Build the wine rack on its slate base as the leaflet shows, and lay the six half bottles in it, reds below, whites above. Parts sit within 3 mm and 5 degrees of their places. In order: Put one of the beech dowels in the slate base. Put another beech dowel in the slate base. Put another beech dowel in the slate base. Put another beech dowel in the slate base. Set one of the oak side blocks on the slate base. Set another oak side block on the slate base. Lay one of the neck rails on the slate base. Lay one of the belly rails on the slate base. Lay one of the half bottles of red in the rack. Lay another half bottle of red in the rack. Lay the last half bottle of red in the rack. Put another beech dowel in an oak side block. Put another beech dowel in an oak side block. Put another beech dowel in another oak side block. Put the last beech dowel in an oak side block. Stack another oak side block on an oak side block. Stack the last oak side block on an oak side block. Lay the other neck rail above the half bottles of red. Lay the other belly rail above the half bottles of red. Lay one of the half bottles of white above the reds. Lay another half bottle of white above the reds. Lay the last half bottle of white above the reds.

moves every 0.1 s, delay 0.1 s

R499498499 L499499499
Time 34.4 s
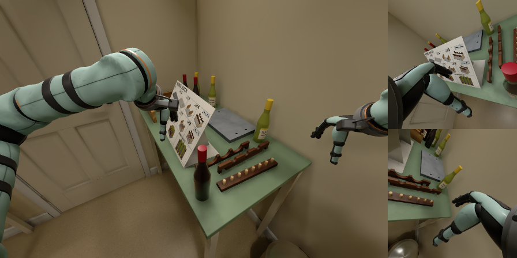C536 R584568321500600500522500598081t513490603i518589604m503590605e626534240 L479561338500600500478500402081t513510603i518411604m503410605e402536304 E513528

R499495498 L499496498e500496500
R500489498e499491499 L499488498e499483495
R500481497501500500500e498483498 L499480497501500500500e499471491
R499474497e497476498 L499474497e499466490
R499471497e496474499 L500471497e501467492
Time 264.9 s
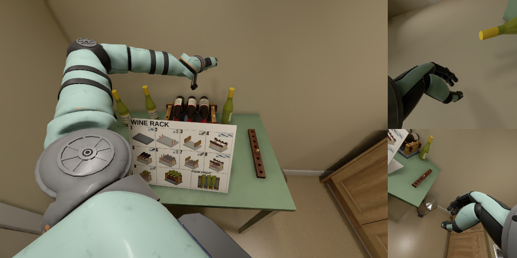C547 R603572251500600500533500594026t512520605i520559605m506559605e609530155 L517571419501539592402520492023t513478604i520442606m505443605e432536344 E542546

L535480452556546543500
L528487449558545541500
L520496448558542538500
L512504450556540535500
L505510455553538532500
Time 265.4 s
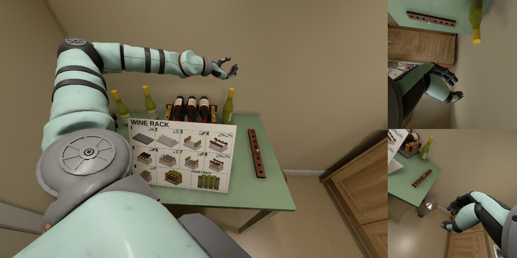C547 R604573251500600500533500594026t512520605i520559605m506559605e609531156 L537561393574475562446423534023t513478604i520442606m505443605e428535342 E542546

L498514462549536529500
L494516470544532526500
L490516477539528524500
L489514483533524521500
L489512489526520517500
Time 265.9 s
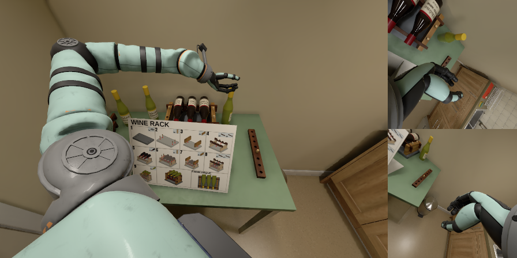C547 R604573251500600500533500594026t512520605i520559605m506559605e609531156 L536570372599502489498406467023t513478604i520442606m505443605e426534340 E542546

L490509493520516513500e499503500
L492506496514511509500
L495503498507506505500
hold
hold
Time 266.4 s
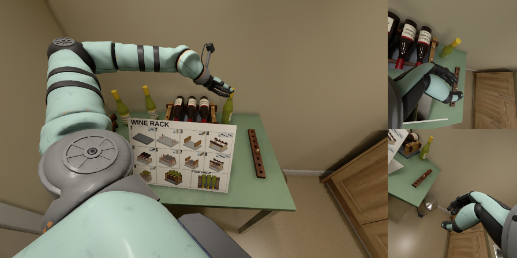C547 R604572251500600500533500594026t512520605i520559605m506559605e609531156 L532576368590531469505423437023t513478604i520442606m505443605e425534340 E542546

L510509498502502504500t500501500m500499500
L522521497504505508500
L531529498505507511500
L536534497506508513500
L536536495506508514500
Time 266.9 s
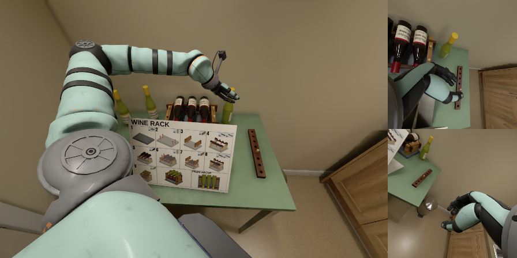C547 R604572251500600500533500594026t512520605i520559605m506559605e609531156 L540585368583542464508427433024t513479604i520442606m505442605e435537346 E542546

L535536493507508515500
L532535492508507516500
L530533491508507516500
L528532491509506515500
L525531490510506515500
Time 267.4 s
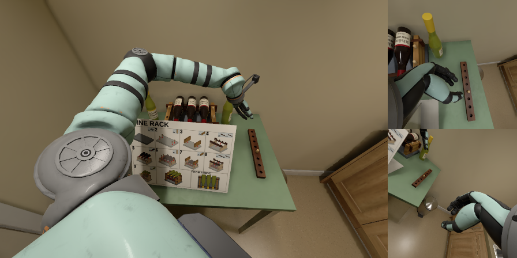C547 R603572251500600500533500594026t512520605i520559605m506559605e609530155 L558606364561568459516439422025t513479604i520442606m505442605e463543350 E542546

L522529490510505515500
L521527491511505514500
L518525490512505514500
L515524490513505514500
L513523489513505513500
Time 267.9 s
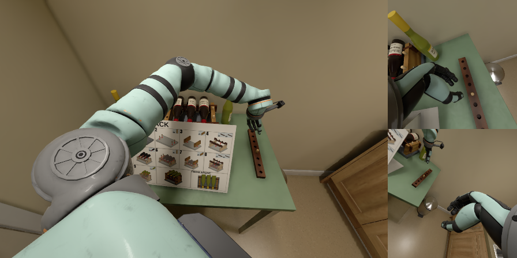C547 R603573251500600500533500594026t512520605i520559605m506559605e608530155 L569623360535588469521460411025t513479604i520442606m505442605e489547345 E542546

L512522489513505512500
L510522490513505512500
L508520490513504512500
L506516491511503510500
L504513492509503508500
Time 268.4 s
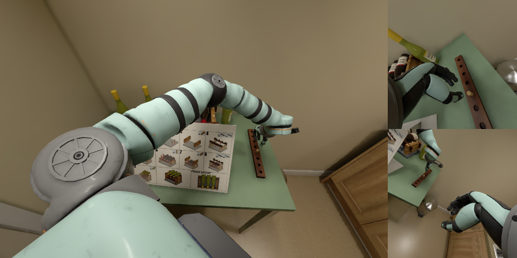C547 R603573251500600500533500594026t512520605i520559605m506559605e608530156 L575636355510599489518487403025t513479604i520442606m505442605e509553333 E542546

L502510494508502506500
L501507496506502504500
L500503498503501502500
hold
hold
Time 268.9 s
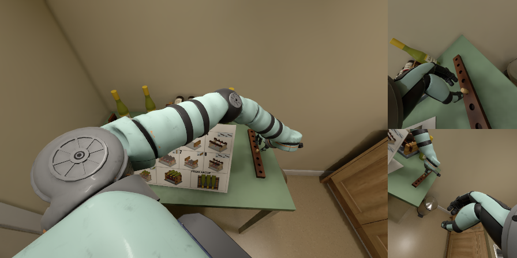C547 R603573251500600500533500594026t512520605i520559605m506559605e608530156 L577642353500600501515501401025t513479604i520442606m505442605e517559325 E542546

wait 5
L498499500
hold
hold
L498498500
hold
L498499500
L498501500
L498509500
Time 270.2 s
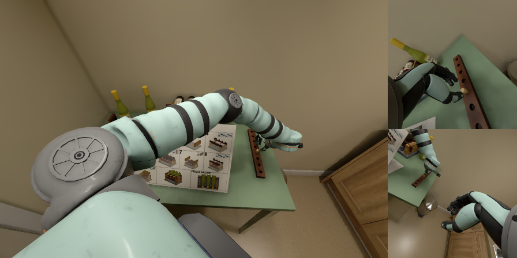C547 R603573251500600500533500594026t512520605i520559605m506559605e608530156 L577642353500600501515501401025t513479604i520442606m505442605e517559325 E542546

L498518499
L499518499
L499513500
L498507499
hold
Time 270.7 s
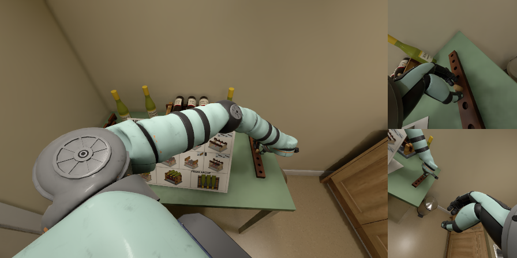C547 R603573251500600500533500594026t512520605i520559605m506559605e608530156 L577650353500600500515501401025t513479604i520442606m505442605e517566322 E542546

hold
hold
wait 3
Lt500495500i500506500m500505500
hold
Li499507500m500505500
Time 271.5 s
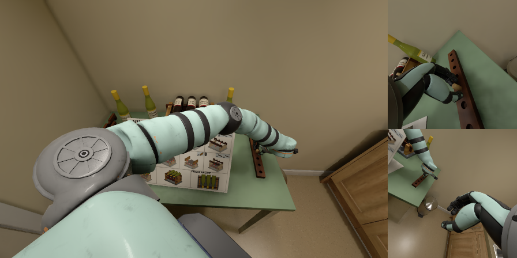C547 R603573251500600500533500594026t512520605i520559605m506559605e608530156 L577651353500600501515501401020t513477604i521445606m505444606e517566321 E542546

Lt500496500i499507500m500506500
Lt500496500i500506500m500505500
Lt500496500i500507499m500506499
Lt500496500i500507499m500506499
Lt500498499i500502499m500501499
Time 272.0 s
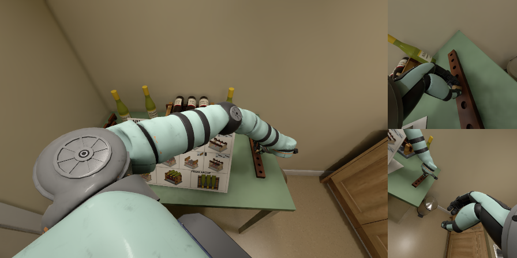C547 R603573251500600500533500594026t512520605i520559605m506559605e608530156 L577651353500600501515501401007t513472605i520454606m505451605e517566322 E542546

Lt500492497i499503498m500503498
Lt501486495i498505497m500505497
L498492500t501485495i498506498m499507497
L497481501
L489475504498496499500t501488496i498506498m499508497
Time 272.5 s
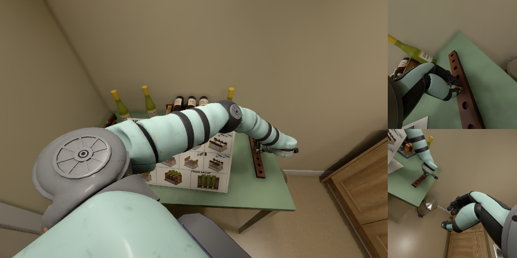C547 R603573251500600500533500594026t512520605i520559605m506559605e608530156 L576649353500600501515501401003t513469604i520456605m505451605e517565322 E542546

L476476509496489497500i498506498m500509496
L466478514494485497500
L462479517493483497500
L459479518493482497500
L456479518493483498500
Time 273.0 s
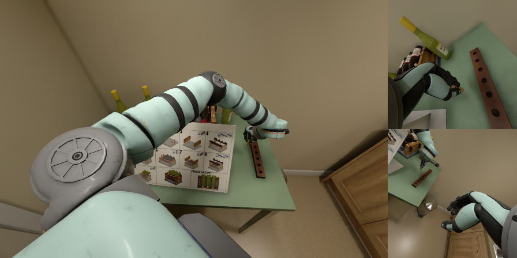C547 R603573251500600500533500594026t512520605i520559605m506559605e608530156 L562637359506600493538491408003t513469604i519457605m505452605e507551334 E542546

L455479518494483498500
L453480519494483498500
L451481519495483499500
L451482519496484500500
L451483519496485500500
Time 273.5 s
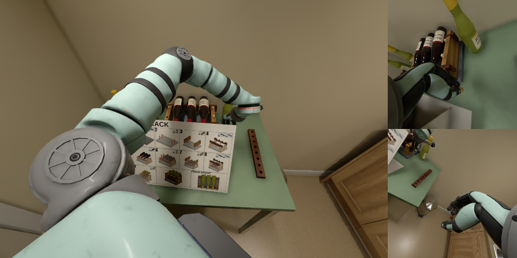C547 R603573251500600500533500594026t512520605i520559605m506559605e608530155 L538626369514598487564481425003t513469604i519457605m505452605e486541346 E542546

L450484519497486500500
L450485519498487501500
L450486518499487502500
L449488517499487503500
L450490516500487503500
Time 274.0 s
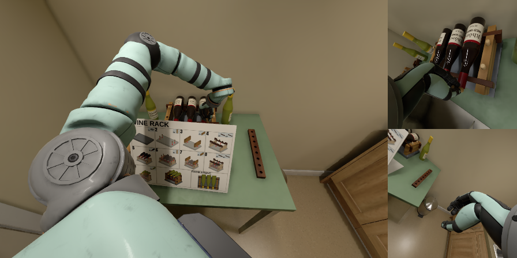C547 R603572251500600500533500594026t512520605i520559605m506559605e609530155 L511619379517598487581479445003t513469604i519457605m505452605e465533349 E542546

L450492516501487504500
L450494516501486505500
L450498516501485506500
L451503516502485506500
L452506516503485507500
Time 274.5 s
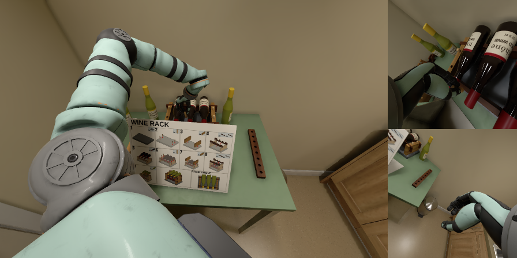C547 R603572251500600500533500594026t512520605i520559605m506559605e609530156 L484617389512599492594486468003t513469604i519457605m505452605e450531348 E542546

L456509515503485507500
L463510512503486506500
L470509509502489505500
L478508507502492504500t501488496i499505498m499510495
L487508504502495503500
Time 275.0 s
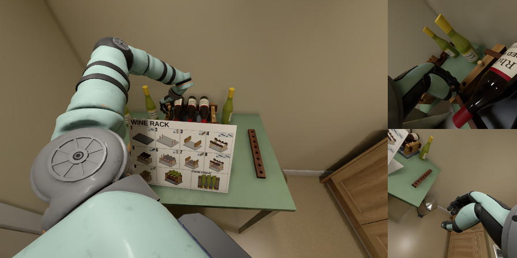C547 R603572251500600500533500594026t512520605i520559605m506559605e609530155 L463622396502600498600497492003t513469604i519457605m505452605e446535348 E542546

L493505501
L497501499501499501500
hold
L500499499500500500500
hold
hold
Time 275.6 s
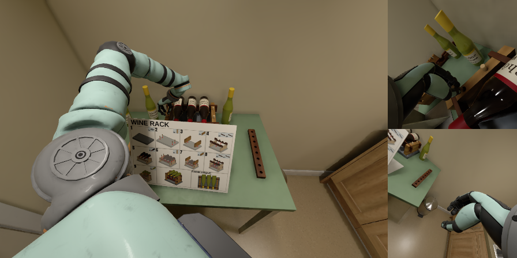C547 R603572251500600500533500594026t512520605i520559605m506559605e609530156 L460625397500600499600500495002t513469604i519457605m504452605e447538349 E542546

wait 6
L500498498
L501498498
hold
hold
hold
L499497503497500500500
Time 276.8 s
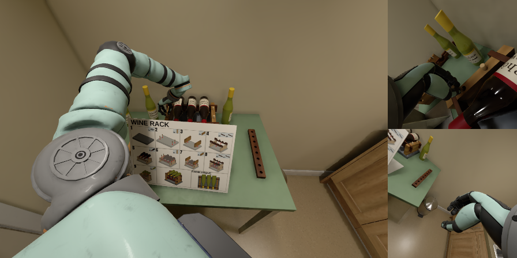C547 R603572251500600500533500594026t512520605i520559605m506559605e609530155 L461625397500600499600500495002t513469604i519457605m504452605e447538349 E542546

L500496507495500501500
hold
L500498501499500500500
hold
L499498498
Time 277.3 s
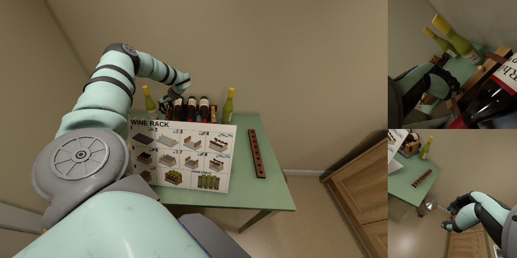C547 R603573251500600500533500594026t512520605i520559605m506559605e609530155 L461624399499600494600500496002t513469604i519457605m504452605e449539349 E542546

L499498498
hold
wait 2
L499499499t500488496
L498500499501500499500
L498501499
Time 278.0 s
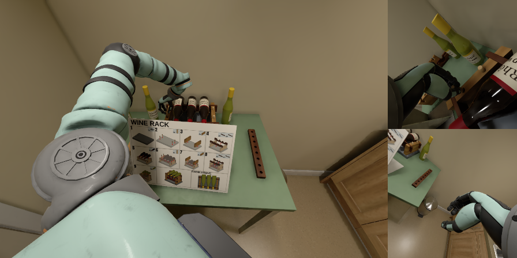C547 R603572251500600500533500594026t512520605i520559605m506559605e609530155 L461624399500600494600500495002t513469604i519457605m504452605e449539349 E542546

L499501498
L500501499
L500501499
L500502499
L499502499
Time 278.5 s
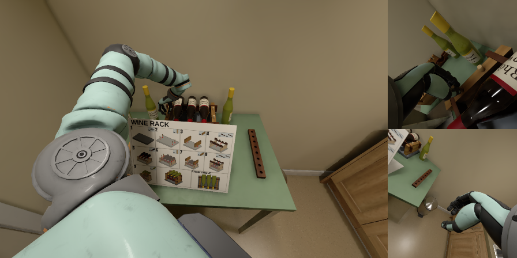C547 R603572251500600500533500594026t512520605i520559605m506559605e609530155 L461626399500600495600499496002t512469604i519457605m504452605e449540349 E542546

L499502499
L500503499
L500504499
L500504499
L500503499
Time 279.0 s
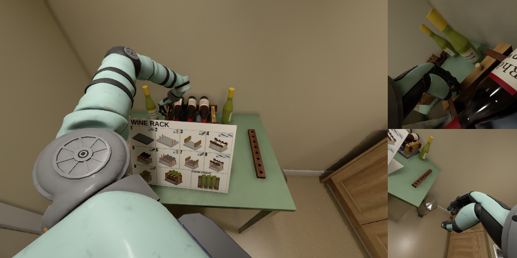C547 R603572251500600500533500594026t512520605i520559605m506559605e609530155 L461628399500600495600499496002t512469604i519457605m504452605e450541349 E542546

L500502499
L500501499
hold
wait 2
L500499499t500494498i500502499m500505498
Lt500501500i500501500m500501500
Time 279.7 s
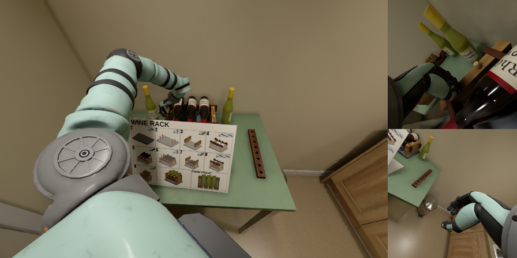C547 R604572251500600500533500594026t512520605i520559605m506559605e609530156 L461630399500600495600499495002t512469604i519457605m504452605e450542350 E542546

Li500499500m500499500
Lt500502500i500498500m500498500
L499497499t500502500i500497500
L499495499t500503500i500497500m500497500
L499488499t500508500i499487500m500491499
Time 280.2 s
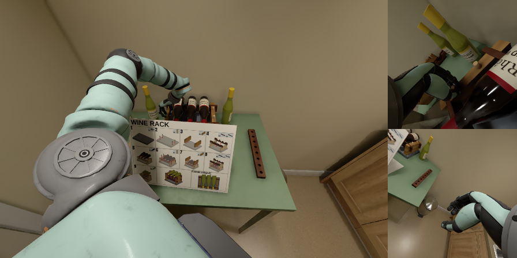C547 R603572251500600500533500594026t512520605i520559605m506559605e609530155 L461630399500600495600499495007t512472604i520455605m504449606e450542350 E542546

L499480498500499500500t500513500i500483500m501487499
L499479495501494500500
L497483492502488499500
L496489490503484499500t501503500m501498500
L496494489503482499500
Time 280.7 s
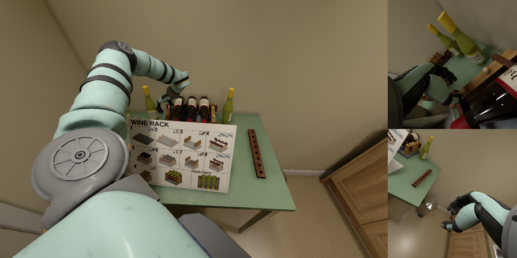C547 R603572251500600500533500594026t512520605i520559605m506559605e609530156 L460622397502600497600499505035t512484604i520438605m505437605e447537349 E542546

L496496488502482498500
L496497488502482498500
L496496487502481498500
L496496487502481498500
L495495487502481498500
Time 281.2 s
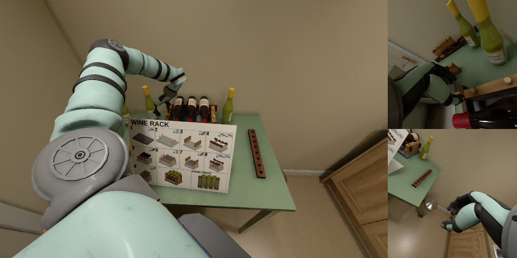C547 R603572251500600500533500594026t512520605i520559605m506559605e609530155 L458620391505600503592494538036t513485604i520437605m505436605e442536347 E542546

L495495486502481498500
L495496486501481498500
L495496487500482498500
L495496487500481498500
L495495487500481498500
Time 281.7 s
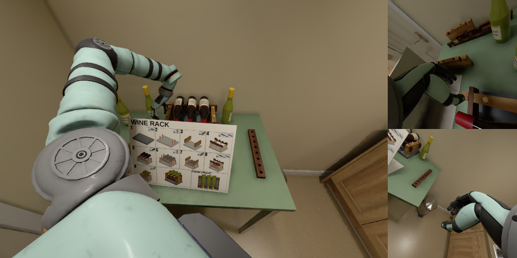C547 R604572251500600500533500594026t512520605i520559605m506559605e609530156 L456618385506599508572490568036t513485604i520437605m505436605e436535345 E542546

L495496488500482499500
L494496488500481499500
L494496489500481499500
L494497490499481499500
L493498490499481500500
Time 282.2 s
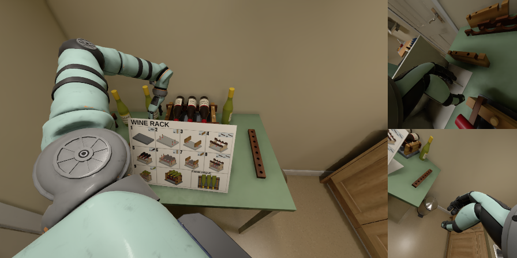C547 R604572251500600500533500594026t512520605i520559605m506559605e609530156 L453616379505599511543488590036t513485604i520437605m505436605e428535342 E542546

L493499491499481500500
L493500493499482500500
L492500494499482500500
L492501495499481500500
L491502495499481500500
